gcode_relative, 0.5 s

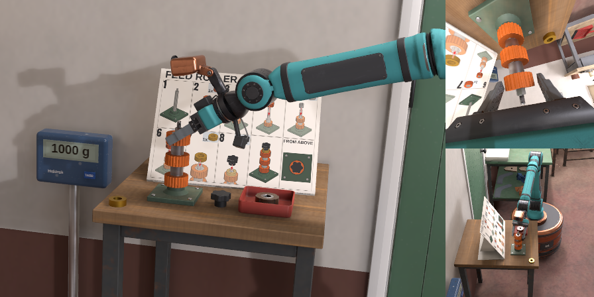R 903 184 148, 80 17 -58, -20 98 0, 70. Base. Camera -6 1515 528, 49 -83 -24, -85 -52 6

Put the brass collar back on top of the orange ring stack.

G91 G1 X-33.0 Y-2.6 Z24.9
